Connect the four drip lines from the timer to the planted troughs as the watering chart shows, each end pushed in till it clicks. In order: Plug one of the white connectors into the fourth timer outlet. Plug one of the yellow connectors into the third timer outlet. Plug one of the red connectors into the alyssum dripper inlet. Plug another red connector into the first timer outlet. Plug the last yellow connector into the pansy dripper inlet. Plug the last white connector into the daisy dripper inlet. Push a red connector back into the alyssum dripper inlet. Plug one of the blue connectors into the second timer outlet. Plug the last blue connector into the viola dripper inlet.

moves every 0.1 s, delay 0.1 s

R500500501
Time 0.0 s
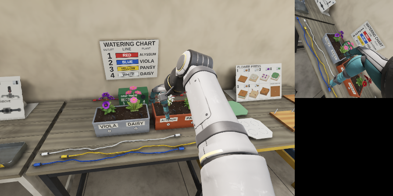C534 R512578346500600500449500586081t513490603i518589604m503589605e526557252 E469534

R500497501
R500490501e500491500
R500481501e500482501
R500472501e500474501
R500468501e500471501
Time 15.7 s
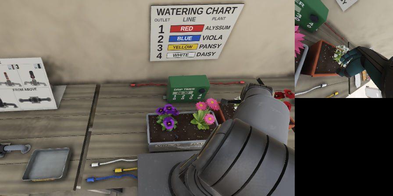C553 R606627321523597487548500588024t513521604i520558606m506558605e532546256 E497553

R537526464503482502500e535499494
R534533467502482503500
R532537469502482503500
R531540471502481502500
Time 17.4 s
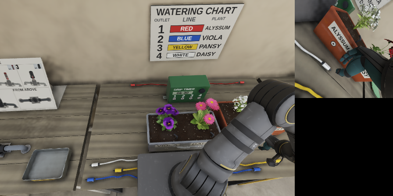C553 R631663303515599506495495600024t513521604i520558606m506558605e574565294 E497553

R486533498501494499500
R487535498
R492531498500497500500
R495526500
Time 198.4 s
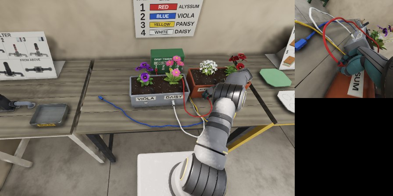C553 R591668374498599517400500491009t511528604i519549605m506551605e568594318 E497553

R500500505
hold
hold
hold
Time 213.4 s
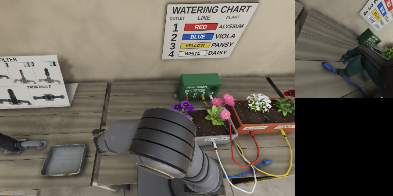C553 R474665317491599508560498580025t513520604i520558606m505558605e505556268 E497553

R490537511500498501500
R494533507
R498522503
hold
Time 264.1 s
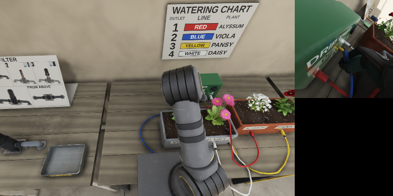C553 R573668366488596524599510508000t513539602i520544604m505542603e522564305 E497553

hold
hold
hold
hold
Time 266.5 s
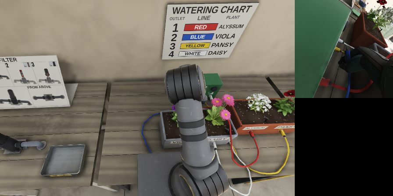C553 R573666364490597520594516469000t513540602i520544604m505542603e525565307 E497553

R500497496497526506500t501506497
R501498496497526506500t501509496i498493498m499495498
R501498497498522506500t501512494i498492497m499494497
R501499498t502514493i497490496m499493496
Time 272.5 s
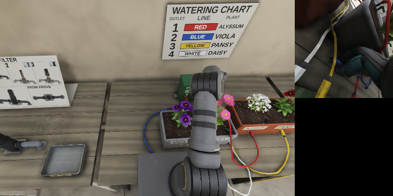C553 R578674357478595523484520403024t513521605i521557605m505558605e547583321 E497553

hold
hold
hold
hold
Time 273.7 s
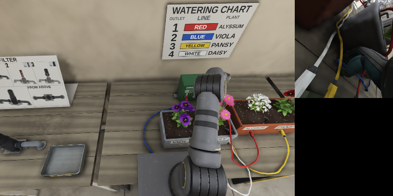C553 R581676357473594522486519403024t513521605i521557605m505558605e551586322 E497553

hold
hold
R501500499t500507500i499496500m500496500
R501500498
Rt500506500i500496500m500495500
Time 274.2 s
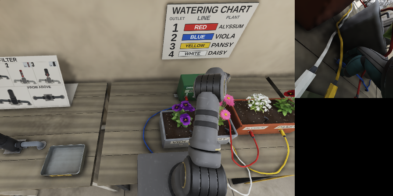C553 R581676357473594522486519403020t513524605i520556605m505556605e551586322 E497553

Rt500506500i500496500m500495500
Rt500505500i500496500m500495500
Rt500500499i500495500m501500500
Rt500509497i499497499m500497498
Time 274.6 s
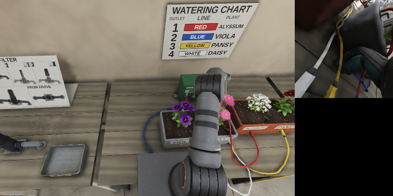C553 R581676357473594522486519403012t513528605i520552606m505552606e551585322 E497553

Rt501517494i499494498m499493497
Rt503524490i498492496m499490495
Rt503522491i498491496
Ri498489496m499490495
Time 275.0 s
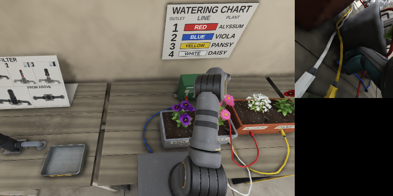C553 R581676357473594522486519403009t513530604i519552605m505551605e551585322 E497553

Rm499490496
hold
hold
R497489501500499500500
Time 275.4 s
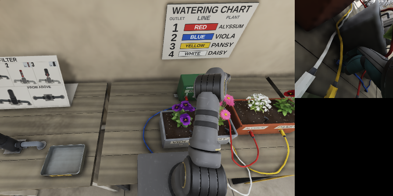C553 R581676357473594522486519403009t513530604i519552605m505551605e551585322 E497553

R494480502500498499500
R490476503501494495500
R489479504502490492500
R488483505502486488500
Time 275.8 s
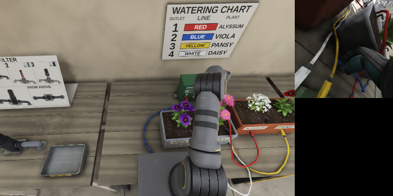C553 R579670358476594522492521402009t513530604i519552605m505551605e547581320 E497553

R488485506502483487500
R489489506503480487500
R491492505503478489500
R492494505504477491500t501520492
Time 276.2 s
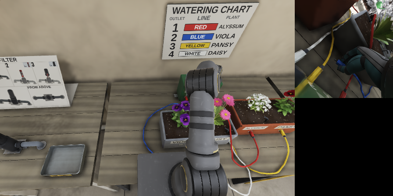C553 R576667359484596521511523403009t513530604i519552605m505551605e539576318 E497553

R493496504503476493500
R494496504504476493500
R494497504503476493500
R494496505504476493500
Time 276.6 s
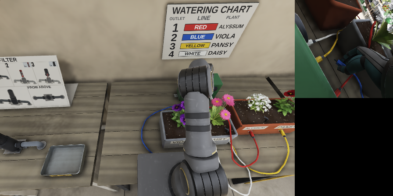C553 R574665360486597521538525411009t513530604i519552605m505551605e533572315 E497553

R495497504503476493500
R496498504503476493500
R497500504503476493500
R498501505503476494500
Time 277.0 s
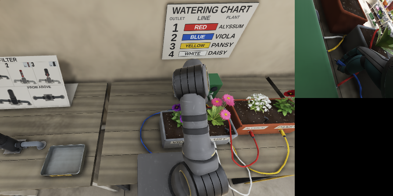C553 R572665362488597521564524427009t513530604i519552605m505551605e529569312 E497553

R498501505502476494500
R499501505502475494500
R499501505502475494500
R499501504502475494500
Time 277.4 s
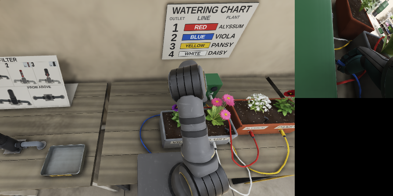C553 R572665364489597520582520447009t513530604i519552605m505551605e526567309 E497553

R499502504502476494500
R499502504503476495500
R501504504503476495500
R502505504504476495500
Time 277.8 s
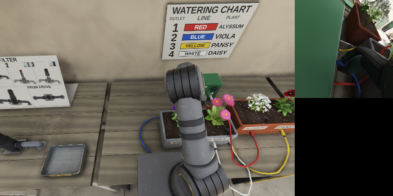C553 R572666365489597520594516471009t513530604i519552605m505551605e524566307 E497553

R503506504504476496500
R502506503504478496500
R502506502504480497500
R502505502503483497500
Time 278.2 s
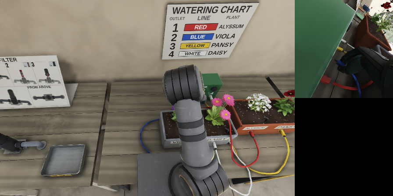C553 R572668366489597521599513493009t513530604i519552605m505551605e523565306 E497553

R502504502502487498500
R501503501501492499500t500520492
R501501500501496500500
R501500500
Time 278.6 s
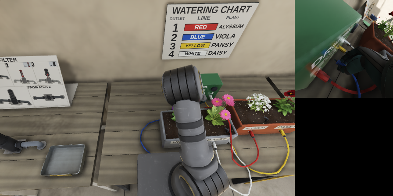C553 R572669366488597522599511507009t513530604i519552605m505551605e523565306 E497553

hold
hold
hold
hold
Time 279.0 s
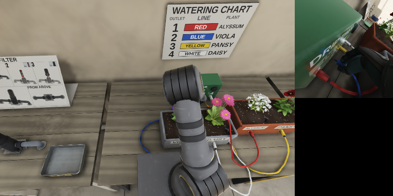C553 R573669366488597522599511508009t513530604i519552605m505551605e523565306 E497553

hold
hold
hold
hold
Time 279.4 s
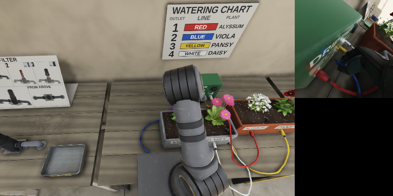C553 R573669366488597522599511508009t513530604i519552605m505551605e523565306 E497553

hold
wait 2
R500501503t499519492
R500501506501500499500
R500501507
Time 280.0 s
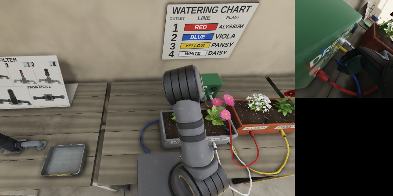C553 R572669367488597522599511508009t513530604i519552605m505551605e523565306 E497553

R500500507
R501500506
R501500505
R501500505
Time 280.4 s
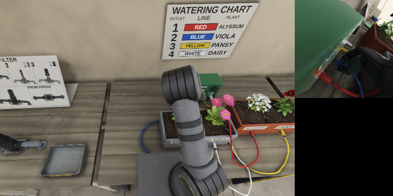C553 R572669369488597523599510508009t512530604i519552605m505551605e522566307 E497553

R500500504
hold
hold
hold
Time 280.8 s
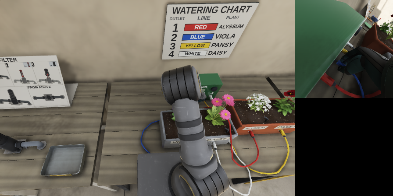C553 R572669370489597523599510508009t512530604i519552605m505551605e522566307 E497553

hold
R500500502
R500500503
hold
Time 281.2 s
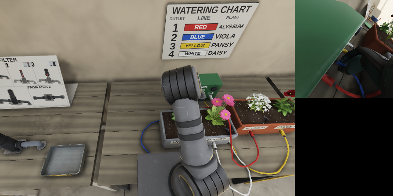C553 R572669370488597523599510508009t512530604i519552605m505551605e523567308 E497553

hold
R500500502
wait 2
R500500503
R500500505
hold
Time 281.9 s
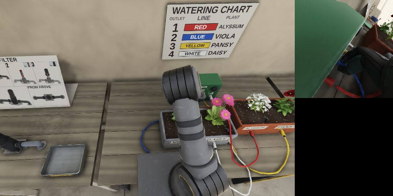C553 R573669371489597523599510508008t511530604i519552605m505551605e523567308 E497553

hold
Rt502519493i499489496
hold
hold
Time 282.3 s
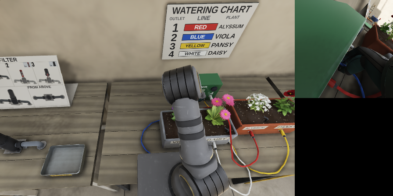C553 R573669371489597523599510508009t511530604i519551605m505551605e523567308 E497553

R500500505t503521491i499488495m500490495
R500500506t503522491
hold
hold
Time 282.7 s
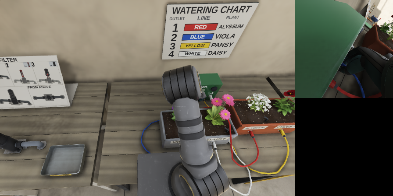C553 R573669371489597523599510507008t511530604i520551605m505550604e523567309 E497553

R499499505t504522491
hold
hold
R498499506t505524489i498488495m500489495
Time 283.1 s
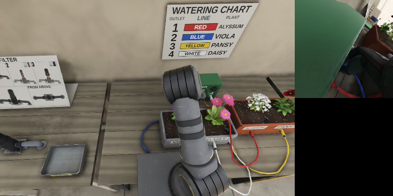C553 R573669372489597523599510507008t511530604i520551605m505550604e523567309 E497553

Rt505525489
R497499508i498487495
R497499509
hold
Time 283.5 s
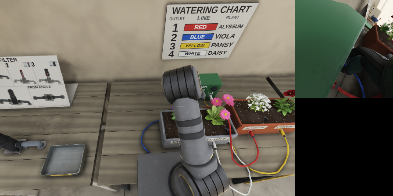C553 R572669372489597523599510507007t511531604i520551605m506550604e523567309 E497553

hold
hold
Rt506523490
hold
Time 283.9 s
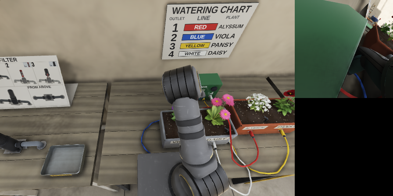C553 R572669373489597523599510507007t511531604i520551605m506550604e523568309 E497553

hold
R500500502t503512496i499493498m499495498
R501500500t499500500i500499500m500500501
R501500499500499500500t500499500i500501500m500501500
